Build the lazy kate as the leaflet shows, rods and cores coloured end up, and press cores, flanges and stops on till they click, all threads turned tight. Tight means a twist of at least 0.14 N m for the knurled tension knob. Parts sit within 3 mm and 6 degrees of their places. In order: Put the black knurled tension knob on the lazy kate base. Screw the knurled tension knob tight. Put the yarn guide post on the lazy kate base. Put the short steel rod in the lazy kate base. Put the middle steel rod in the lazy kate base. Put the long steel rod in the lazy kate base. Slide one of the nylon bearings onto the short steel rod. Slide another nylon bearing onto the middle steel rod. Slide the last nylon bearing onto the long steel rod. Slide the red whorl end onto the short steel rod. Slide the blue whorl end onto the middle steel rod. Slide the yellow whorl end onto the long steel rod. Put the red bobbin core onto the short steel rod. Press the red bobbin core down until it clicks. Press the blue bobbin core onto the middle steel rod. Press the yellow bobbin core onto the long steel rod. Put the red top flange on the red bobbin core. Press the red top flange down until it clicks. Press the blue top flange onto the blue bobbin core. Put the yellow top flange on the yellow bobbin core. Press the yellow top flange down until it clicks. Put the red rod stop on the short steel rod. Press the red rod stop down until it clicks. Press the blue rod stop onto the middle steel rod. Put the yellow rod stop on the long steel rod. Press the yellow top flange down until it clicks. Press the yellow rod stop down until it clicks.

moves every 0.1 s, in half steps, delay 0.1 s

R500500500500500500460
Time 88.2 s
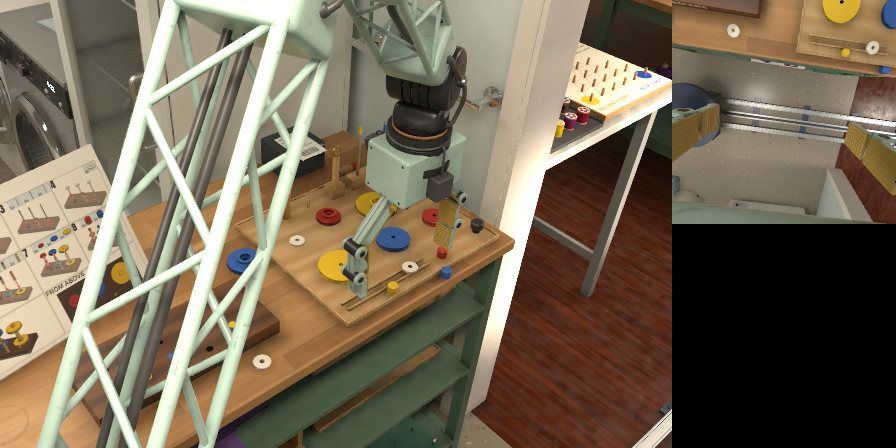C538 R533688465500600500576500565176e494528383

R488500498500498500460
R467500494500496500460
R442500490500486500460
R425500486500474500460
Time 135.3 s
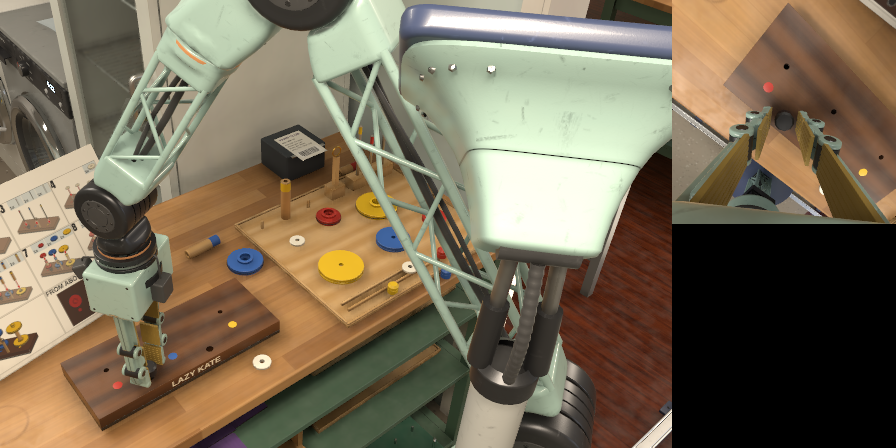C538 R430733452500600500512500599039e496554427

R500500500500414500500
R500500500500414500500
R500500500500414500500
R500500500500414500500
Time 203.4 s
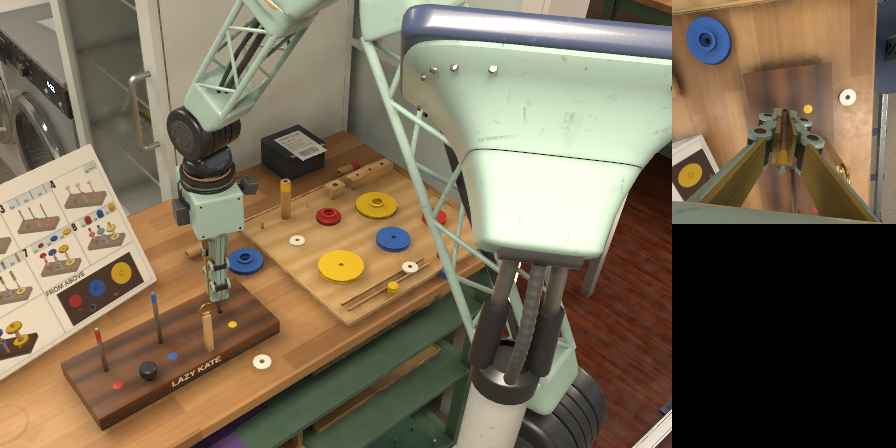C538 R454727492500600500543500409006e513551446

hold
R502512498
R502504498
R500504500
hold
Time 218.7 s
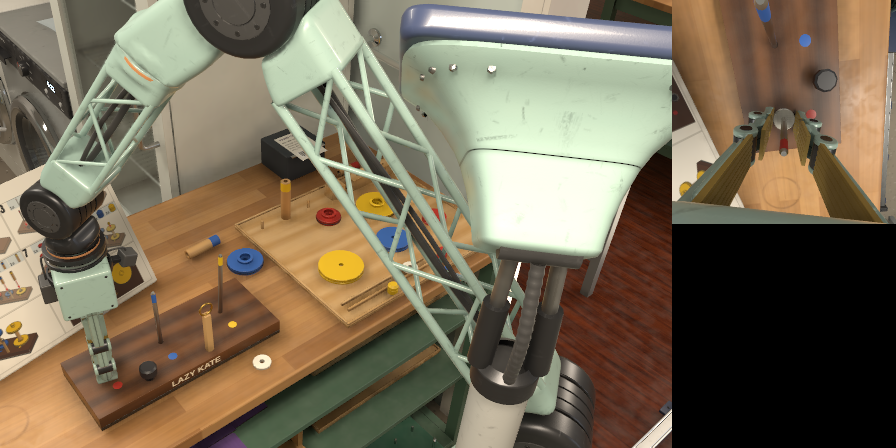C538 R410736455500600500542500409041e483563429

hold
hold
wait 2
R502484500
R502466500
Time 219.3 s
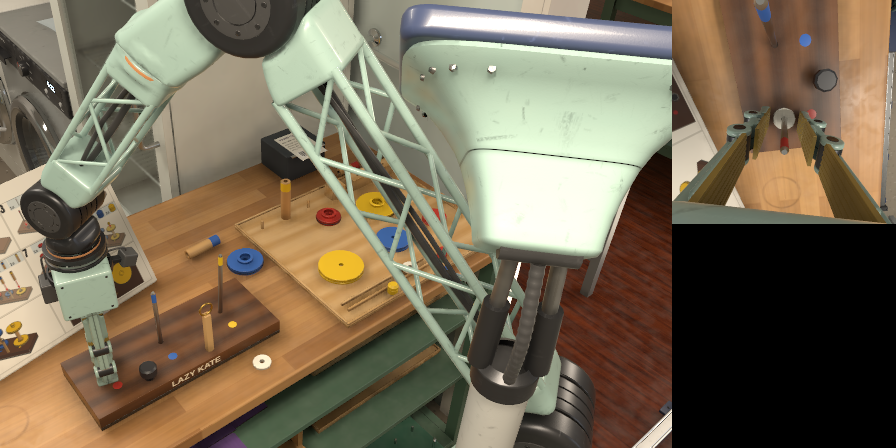C538 R410736455500600500542500409044e484562429

R500446500
R498436500
R500416500
R502398502
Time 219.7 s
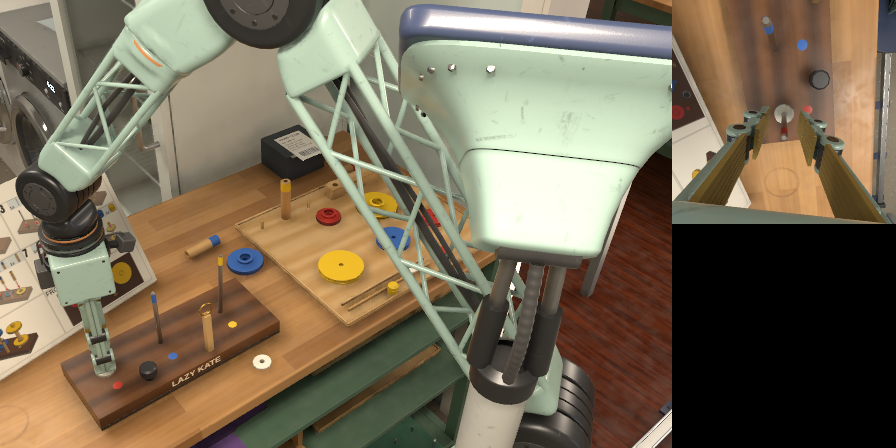C538 R410725455500600500542500409044e491557426

R511392506
R524396513500500498504
R546408526
R566426539500498498500
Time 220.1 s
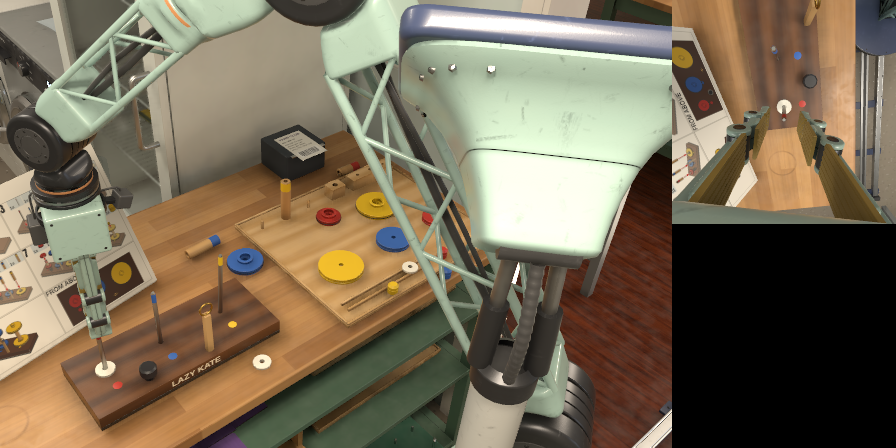C538 R413703457500600501542501409044e506549423

R584448548
R595466553500498498500
R599480556500496498500
R601490556
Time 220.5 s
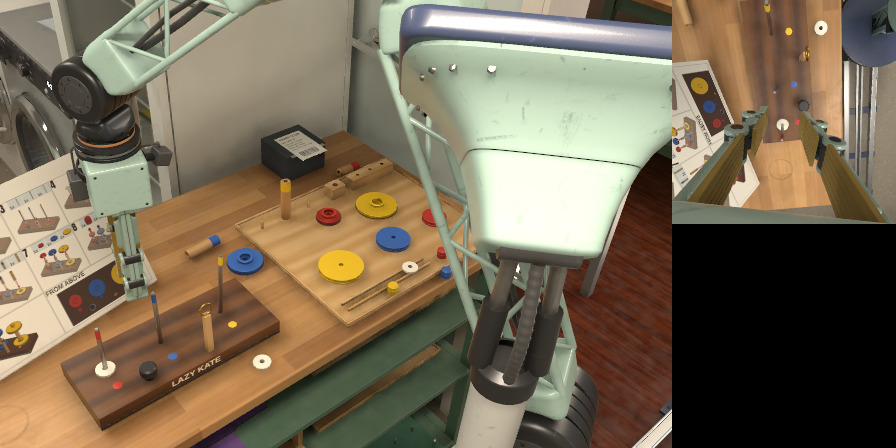C538 R431693467499600500544501410048e522542424

R601500556
R601508556501498496500
R602512558501496496500
R600516558
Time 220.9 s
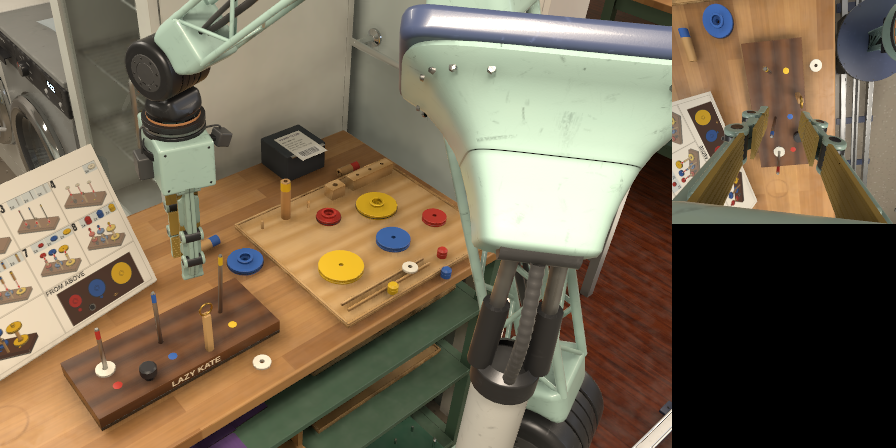C538 R451693478498600499545500411048e533539426

R599518556503496495500
R599522556
R601522554503498495500
R599524556501498496500
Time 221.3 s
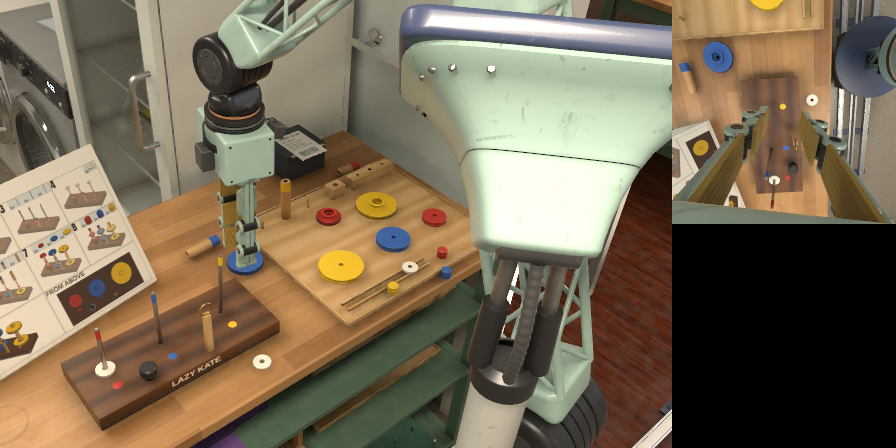C538 R471697489498600499547500412048e541538429

R599524554501496496500
R599526556
R601526554503498495500
R599526556503498495500
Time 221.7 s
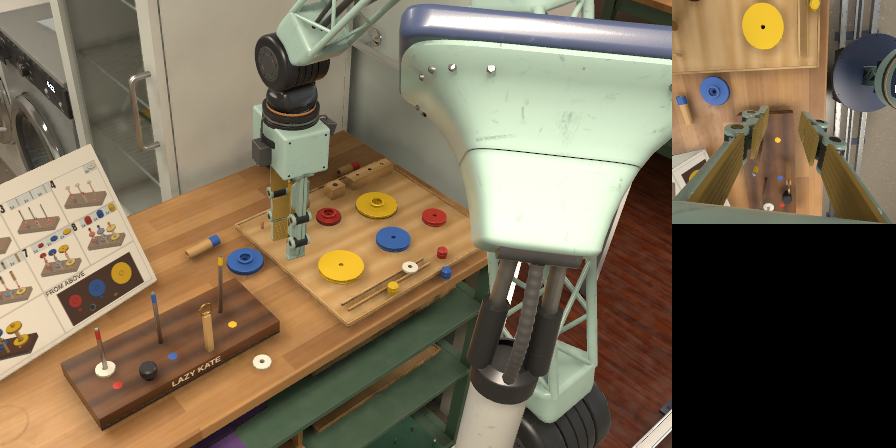C538 R491701501498600498549500413048e547538433

R599526556503496495500
R599526556
R599526554503498493500
R599528556503496493500
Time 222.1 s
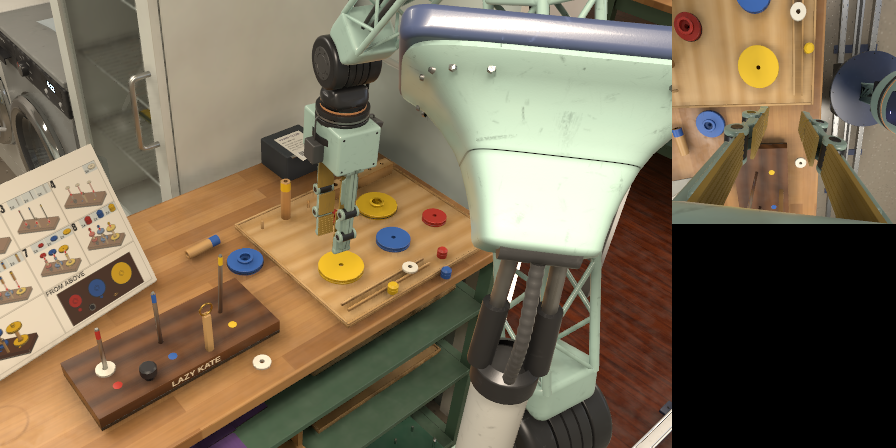C538 R511707512497600498551500414048e553539440

R599532554
R597536554
R595540553503498495500
R592548551
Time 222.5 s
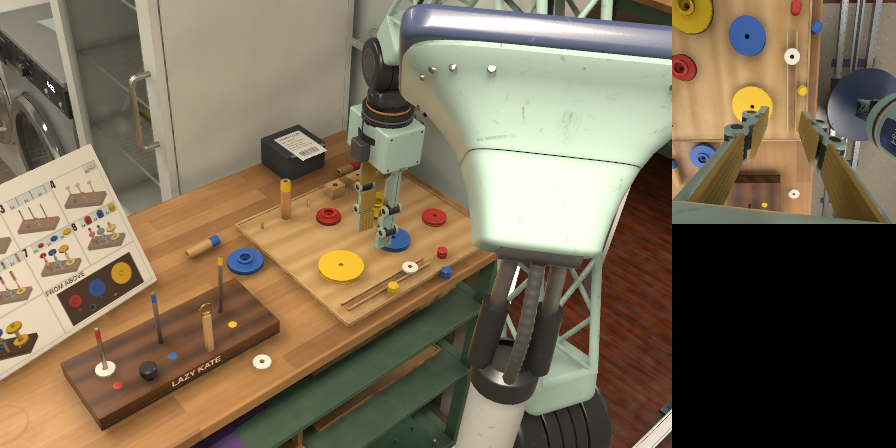C538 R531713523498600498553500415048e558541450

R584560546503498495500
R568568538503498493500
R544562524
R522548511
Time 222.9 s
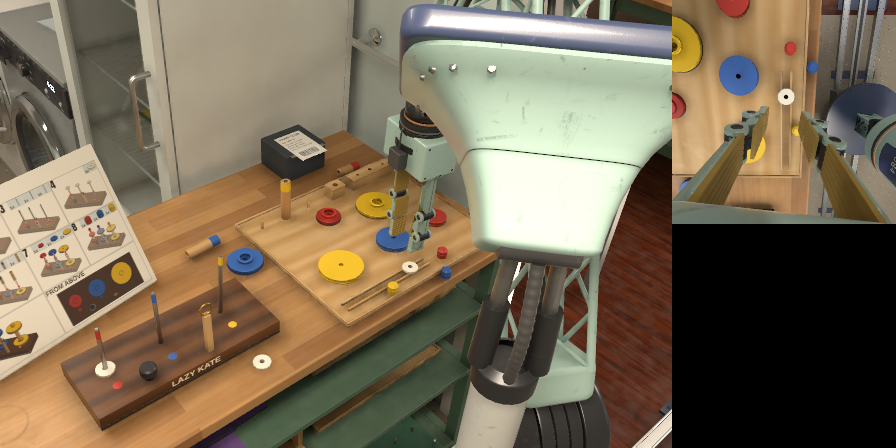C538 R546725532498600498554500416048e561546465

R508526501
R502510502
hold
hold
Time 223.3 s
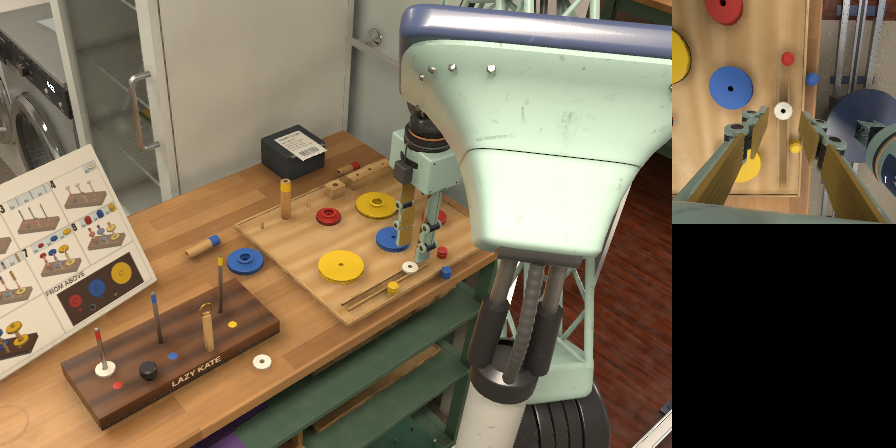C538 R548729532500600499554500416048e561548467

R500514500
R500528500
R500546500
R502550500
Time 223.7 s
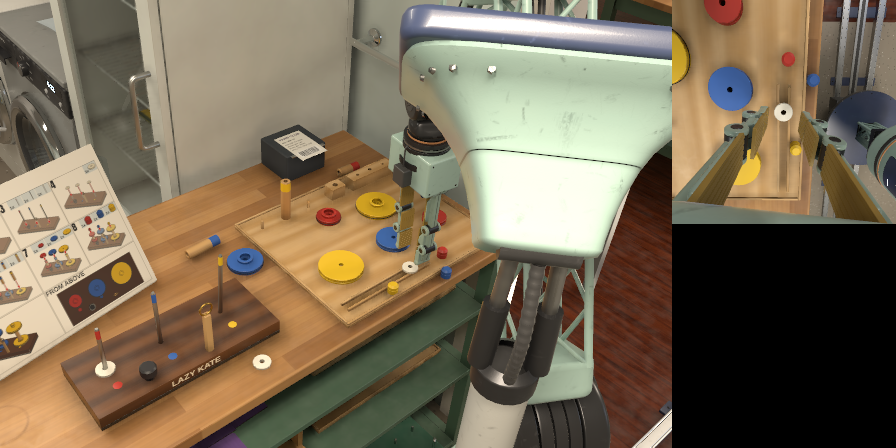C538 R548733533500600500554500416048e560550471

R502544500
R500530500
R500514500
hold
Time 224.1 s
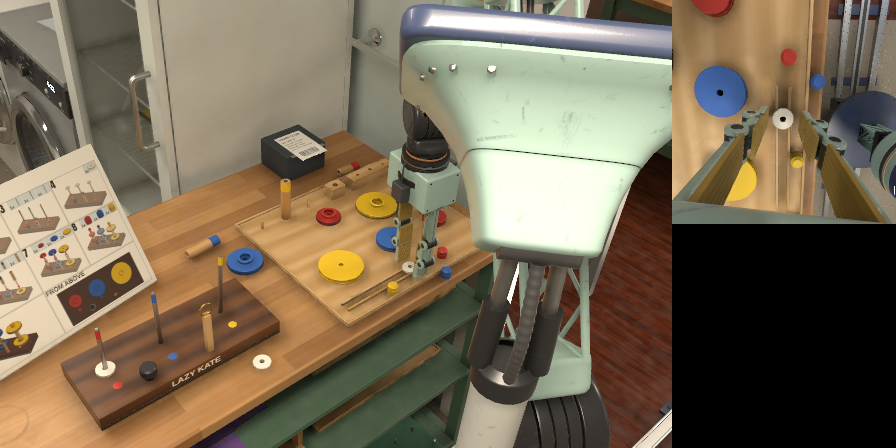C538 R548741533500600500554499416048e559553477

R500500500
R500500500500500500460
R500500500500500500460
R500500500500500500460
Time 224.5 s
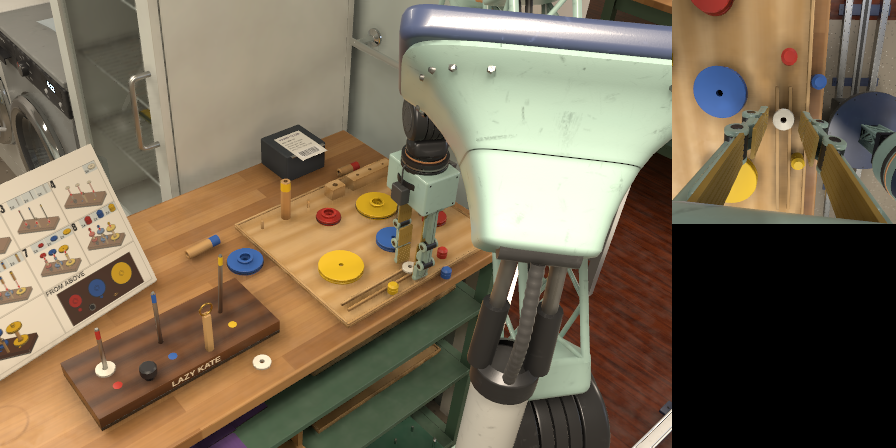C538 R548741533500600500554500416047e559553477

R500500500500500500460
R500500500500500500490
R500500500500500500490
R500500500500500500490
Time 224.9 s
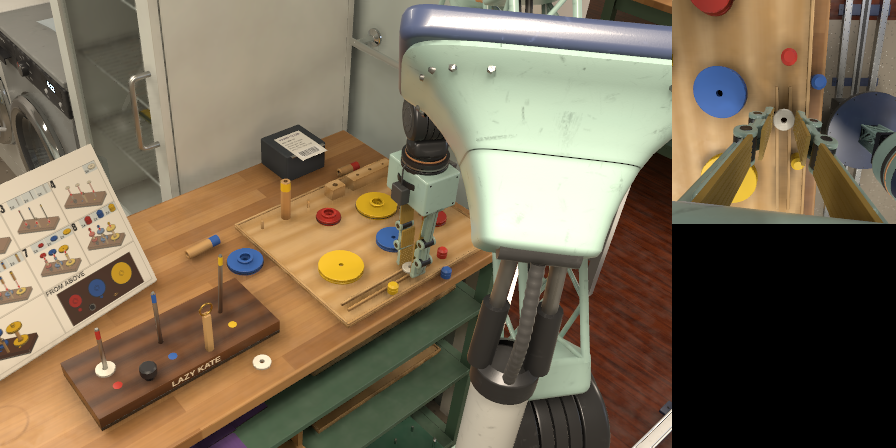C538 R548741533500600500554500416032e559553477

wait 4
R498480498
R493456497
R480428489
R463418481
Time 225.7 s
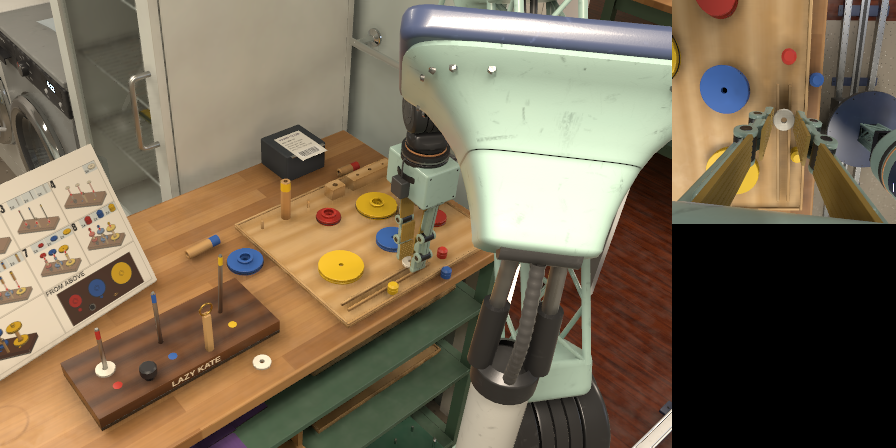C538 R547733532500600500554500416032e559549470

R445418470498498500500
R430428462498496500500
R419438457498496502500
R412446454498496502500
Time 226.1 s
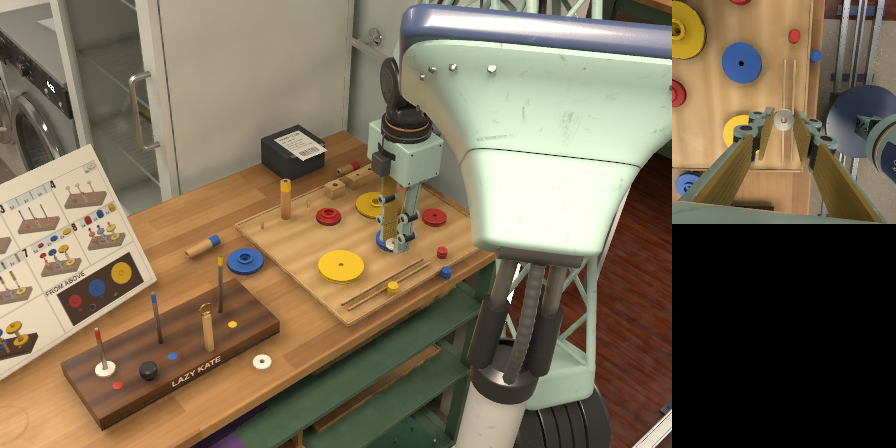C538 R533718525502600501555500417032e556542452

R408454453
R406460451497496505500
R406466449
R404468450497496505500
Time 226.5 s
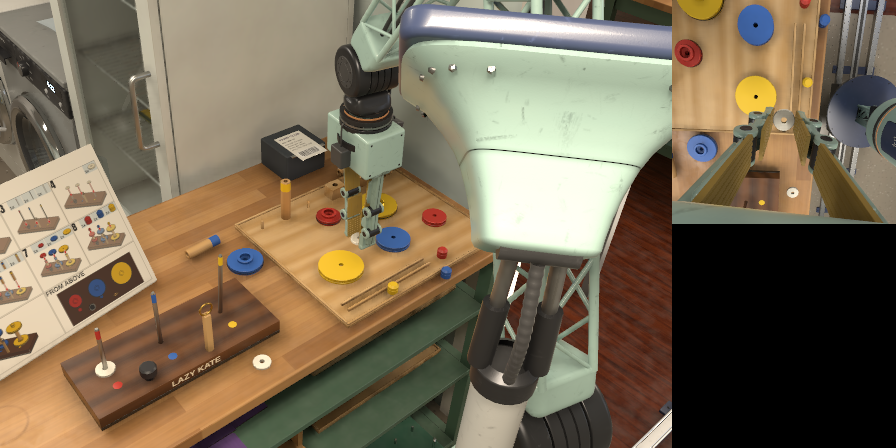C538 R515709515502600502557501418032e551539441

R404472450
R404474450497496505500
R403476448495496505500
R401476448495496505500
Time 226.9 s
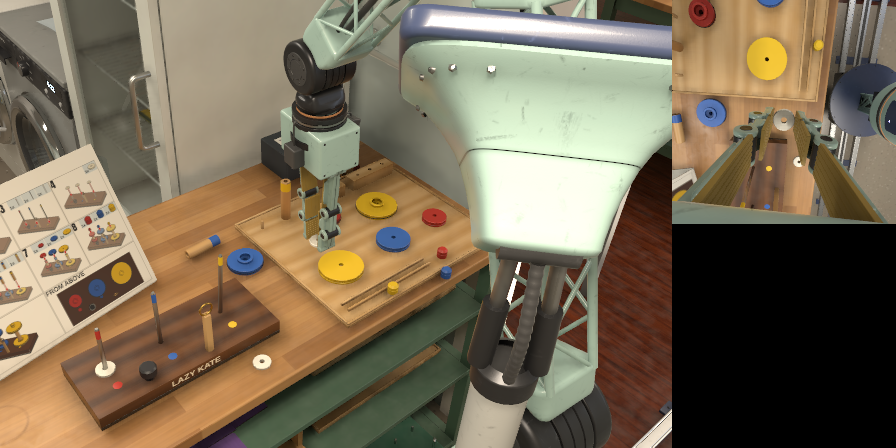C538 R495703505502600502559500419032e546538434

R401478448497496505500
R401478448497496505500
R401478448497496505500
R402478450497496505500
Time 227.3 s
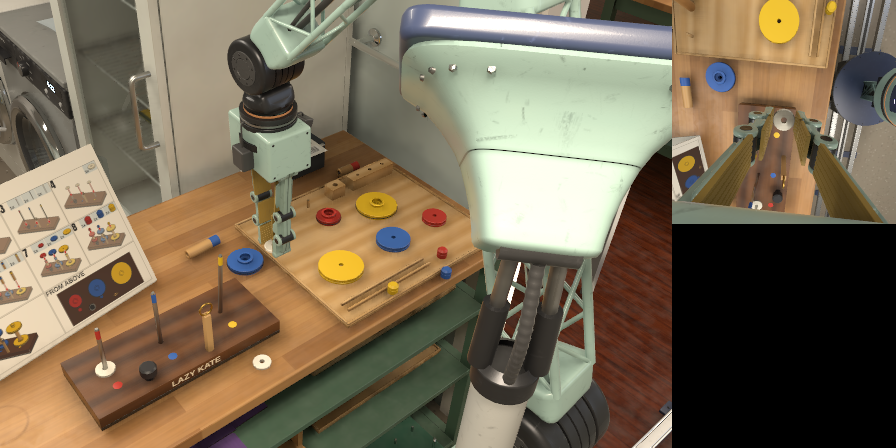C538 R475698494502600502561500421032e540538430

R401480448
R401484448497496505500
R399492446
R399502448496496503500
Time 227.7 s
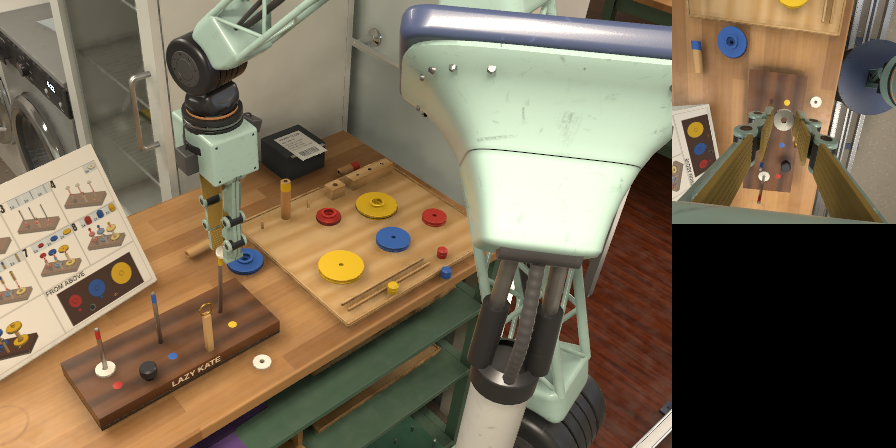C538 R455694484501600502563500422032e532540427

R406516451
R417532458
R445542472
R474540486
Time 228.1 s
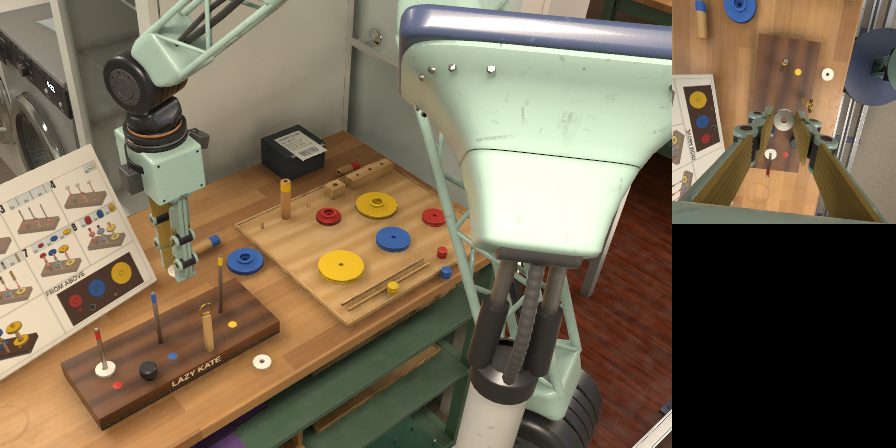C538 R439699475503600501564499423032e519544428

R493526495
hold
hold
hold
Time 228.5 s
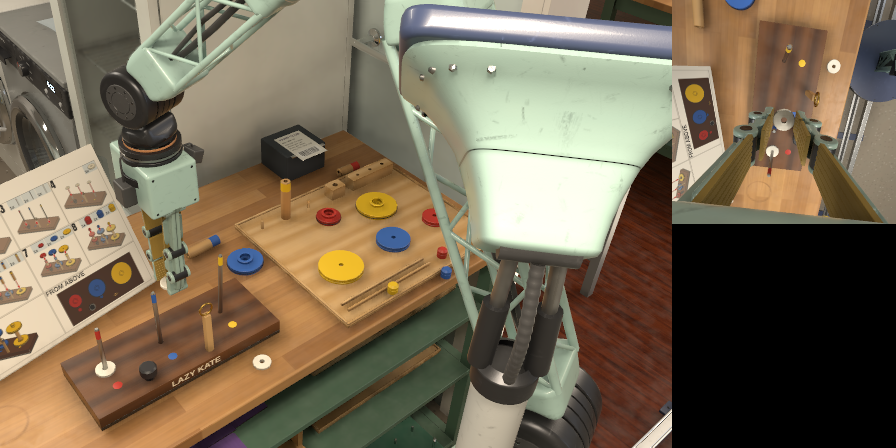C538 R438702474500600500564500423032e518544429

R496502501
R492504499
R483506496
R475504494
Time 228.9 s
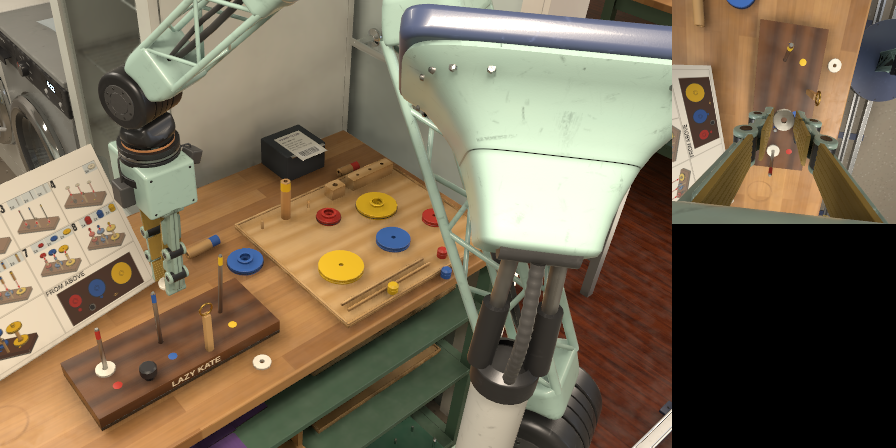C538 R437703474501600500564500423032e517545429

R470504490
R473504492
R479504495
R488504498
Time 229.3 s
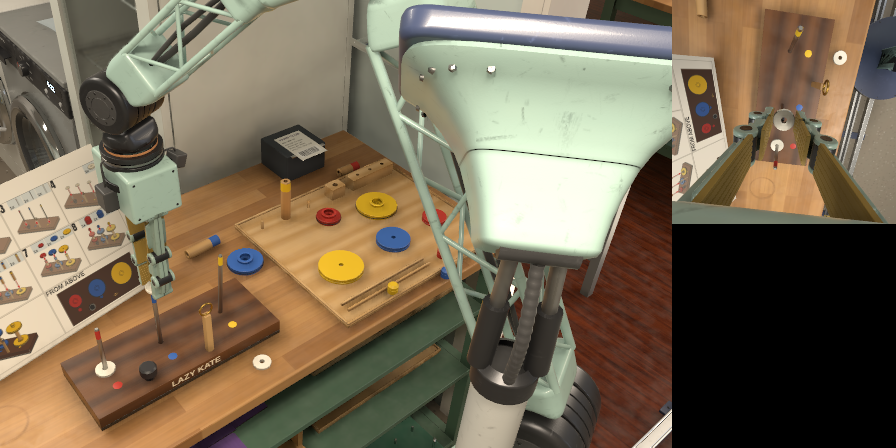C538 R431704473501600500564500423032e513547429

R496508499
R500512500
R500514500
R500516500
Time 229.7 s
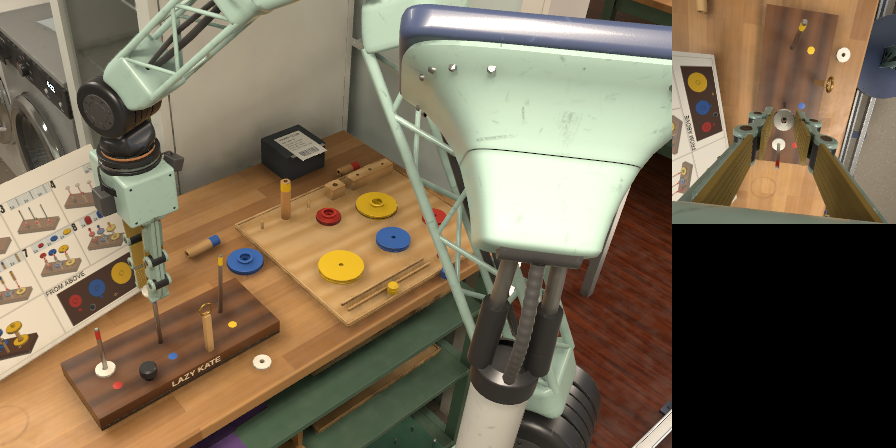C538 R431706473501600500564500423032e512547430

R500526500
R500540500
R500562498
R500578498
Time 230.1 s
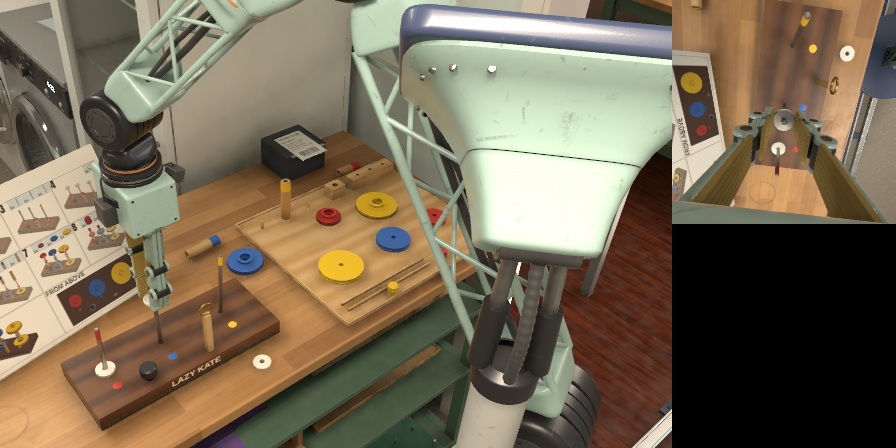C538 R431714472501600500564499423032e507550432

R500590498
R500588500
R500574500
R500554500
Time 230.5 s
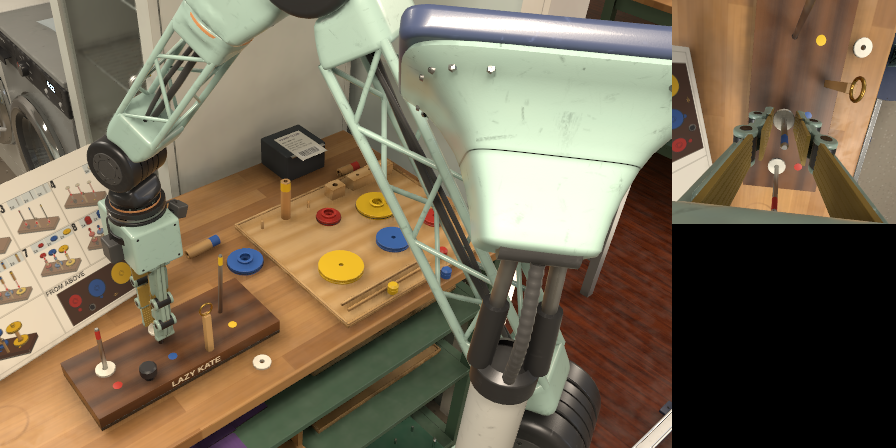C538 R430732472501600500564499423032e497557437

R502532498
R500518500
R500506500
hold
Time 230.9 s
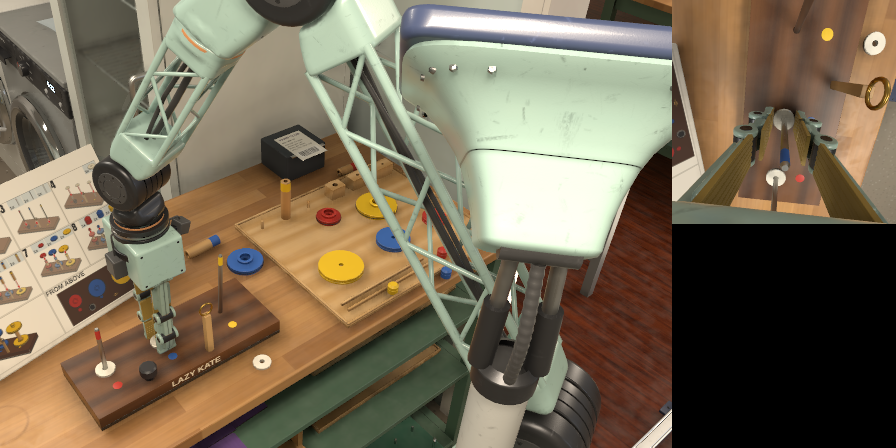C538 R430736472500600500564500423032e494558439

hold
R500502500500500500512
hold
hold
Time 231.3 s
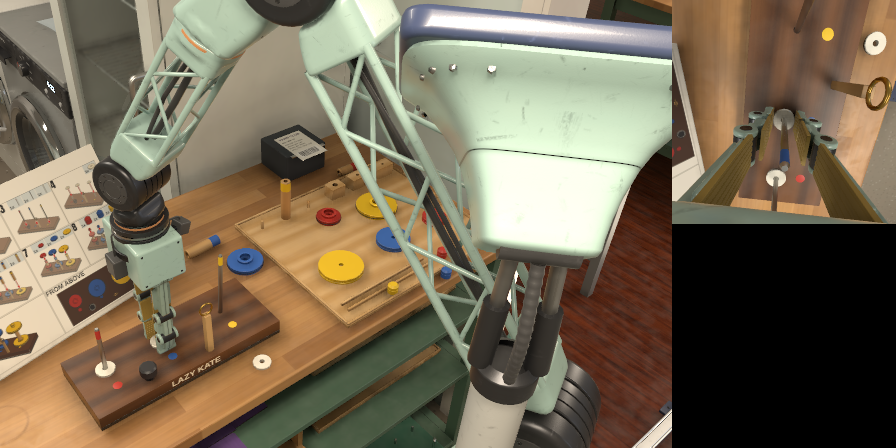C538 R430736472500600500564500423043e494558439

hold
hold
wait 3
R500484500
R500462500
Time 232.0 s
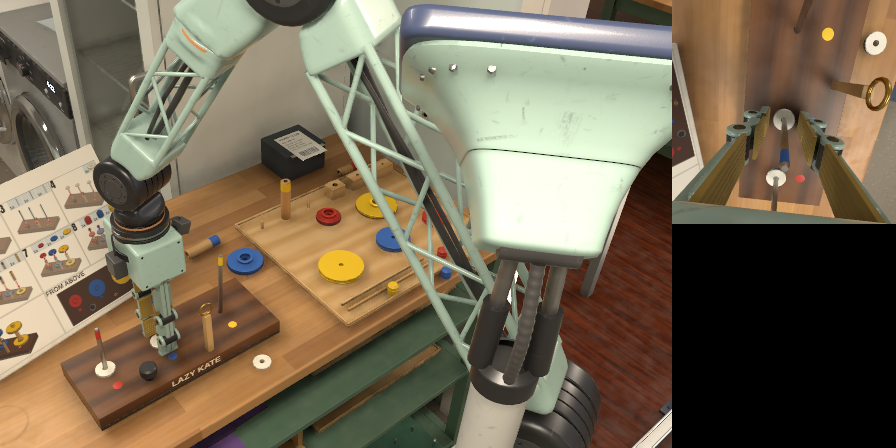C538 R430736472500600500564500423044e495558439

R500442500
R500432500
R500416500
R500396500
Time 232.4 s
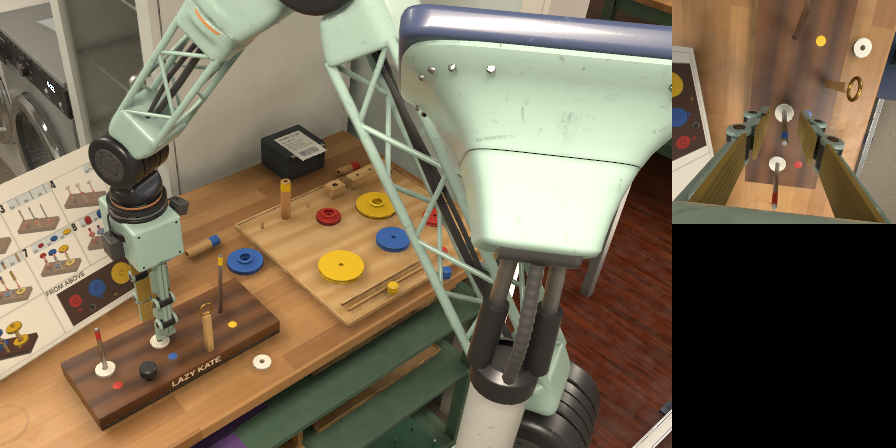C538 R430722472500600500564500423044e503552434

R502384500500496500500
R510388499498490498504
R524400498498480498500
R538420498500468498500
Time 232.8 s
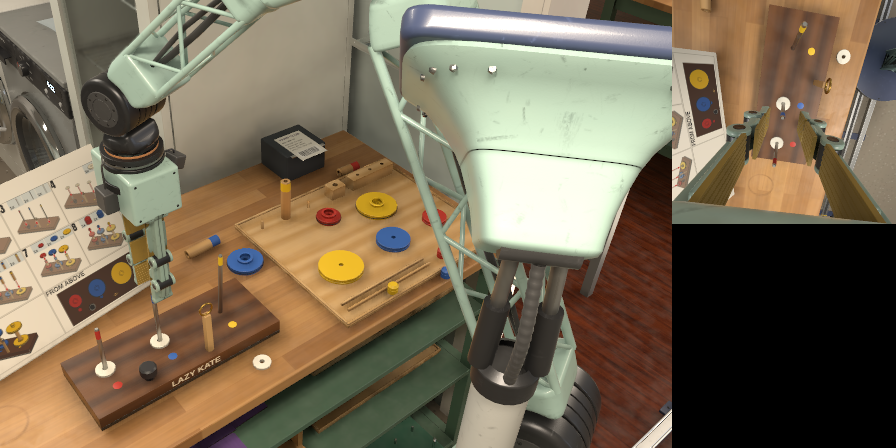C538 R433699472499600500569501428044e517544427

R556444496500462498500
R568468496500460498500
R574490497498460498500
R576502495500460498500
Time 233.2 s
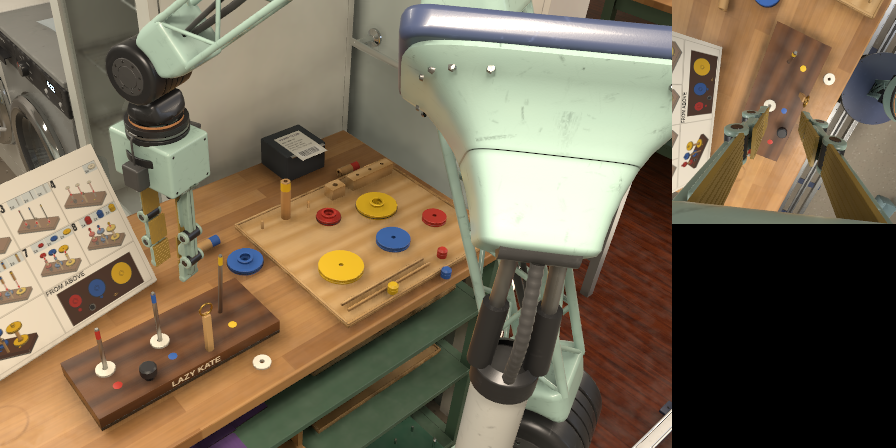C538 R445691471499600500587501450048e531539422

R574512495499460496500
R576520493499460496500
R570530496499460496500
R566540496500460498500
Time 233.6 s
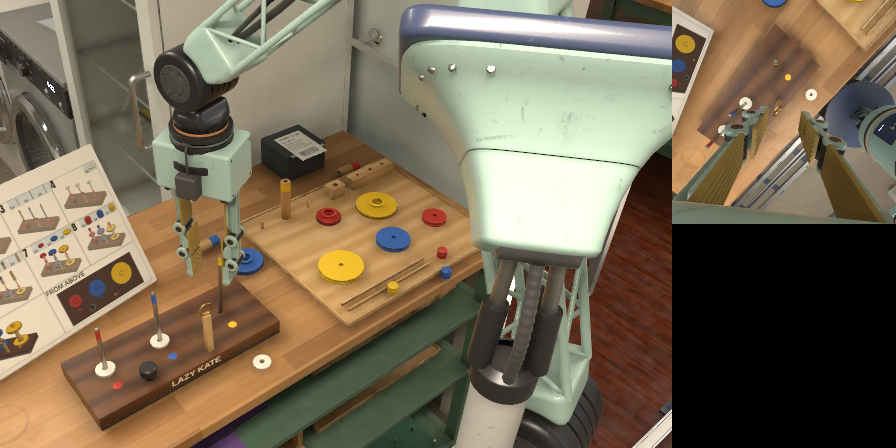C538 R461695470499600500597501477048e539537420

R556550496500460498500
R550556497502462498500
R538564496501462496500
R532568497501460496500
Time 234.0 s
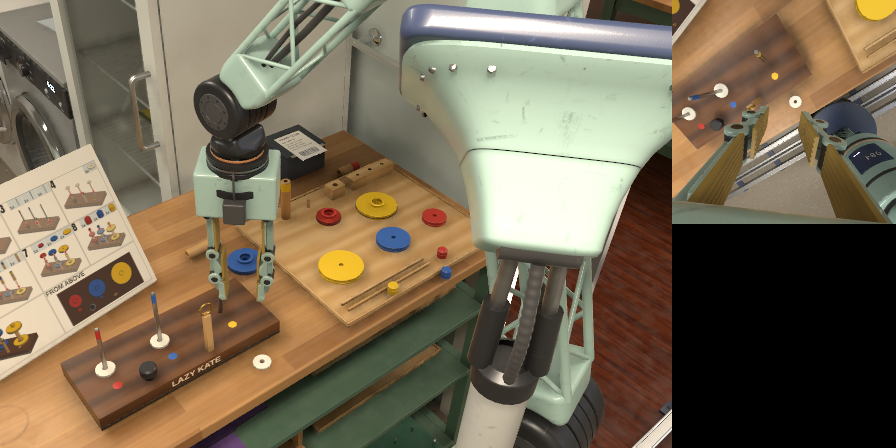C538 R471706469499600500600501505048e539537422

R524572498500460498500
R520574499500462500500
R512580500500464500500
R510584499502466500500
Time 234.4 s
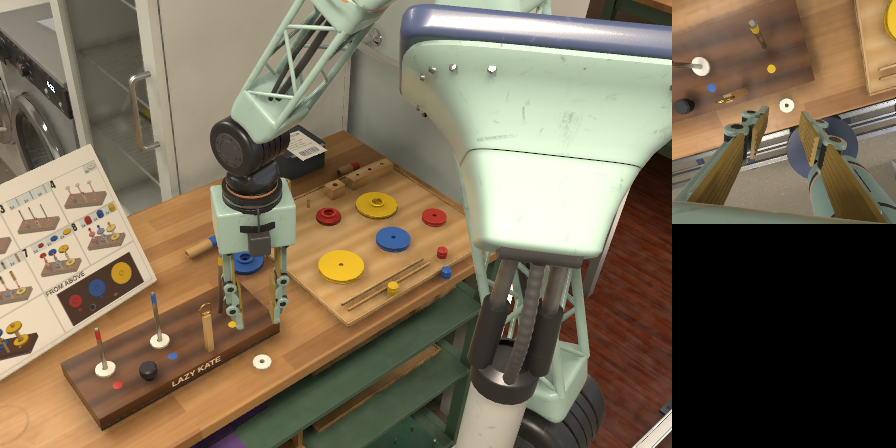C538 R475722469500600499595500533048e530541430

R506572499502478500500
R504550497502490500500
R500524500
hold
